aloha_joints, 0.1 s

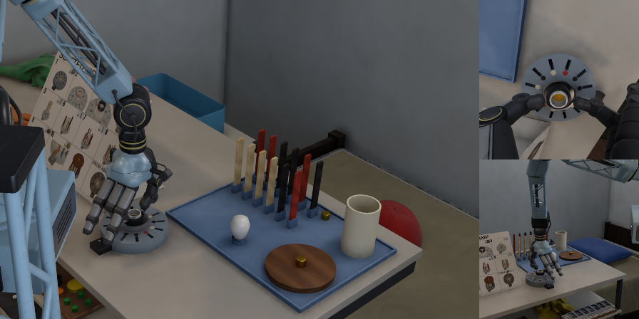R joints -19 67 -38 112 81 35 133, 615 -127 60, 0 0 -100, -86 51 0, 47, tips 0 -36 158, 30 121 160, 0 34 160, -30 122 159. Torso joints 729. Base. Camera -799 -397 1053, 86 2 -51, 5 -100 5
[-0.325, 1.171, -0.660, 1.958, 1.416, 0.609, 2.325, 0.31, 0.000, -0.036, 0.158, 0.030, 0.121, 0.160, 0.000, 0.034, 0.160, -0.030, 0.122, 0.159, 0.729, 0.000, 0.000, 0.000]

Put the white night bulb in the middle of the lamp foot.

[-0.345, 1.144, -0.690, 1.974, 1.388, 0.632, 2.347, 0.31, 0.000, -0.037, 0.158, 0.030, 0.125, 0.157, 0.000, 0.034, 0.160, -0.030, 0.124, 0.158, 0.730, 0.000, 0.000, 0.000]
